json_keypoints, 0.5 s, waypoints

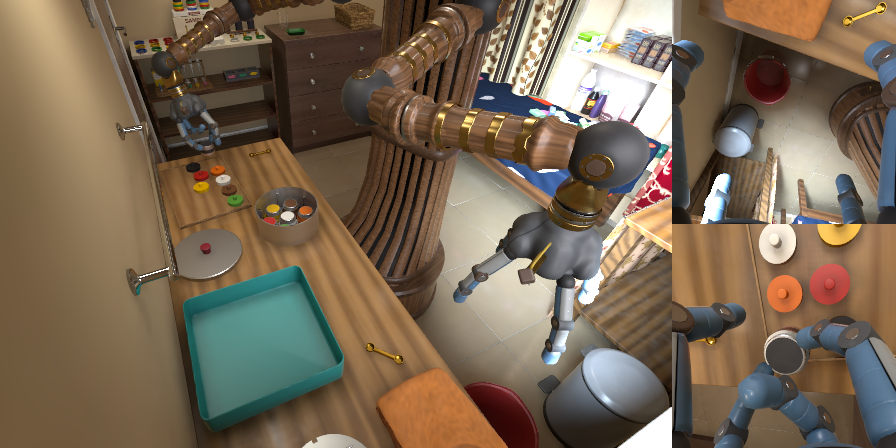R 550 -489 106, -11 31 -95, 32 -89 -33, 19, tips 0 -64 179, 30 1 179, 0 -26 113, -30 0 180. L 557 673 284, 0 0 -100, 70 -71 0, 195, tips 0 110 179, 110 0 179, 0 -110 179, -110 0 179. Base. Camera 1066 709 798, -53 -52 -67, -71 71 1
{"right": {"points": [563.2, -526.3, 219.0, 543.6, -472.1, 112.0, 556.0, -506.8, 99.3], "thumb": [0.0, -64.4, 179.2], "index": [30.1, 1.0, 178.8], "middle": [0.0, -25.8, 113.1], "ring": [-29.7, 0.0, 179.8]}, "left": {"points": [557.5, 673.0, 403.8, 632.7, 596.8, 283.3, 481.2, 749.8, 284.3], "thumb": [0.0, 109.7, 178.9], "index": [109.8, 0.0, 178.8], "middle": [0.0, -109.8, 178.8], "ring": [-109.8, 0.0, 178.8]}, "base": [0.0, 0.0, 0.000]}

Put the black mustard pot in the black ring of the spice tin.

{"right": {"points": [561.6, -481.0, 234.5, 543.1, -426.9, 127.3, 555.3, -461.8, 114.6], "thumb": [0.0, -64.5, 179.2], "index": [23.4, 1.0, 175.9], "middle": [0.0, -25.7, 113.1], "ring": [-23.6, 0.0, 177.8]}, "left": {"points": [557.3, 672.9, 403.9, 632.5, 596.6, 283.5, 481.0, 749.6, 284.3]}}
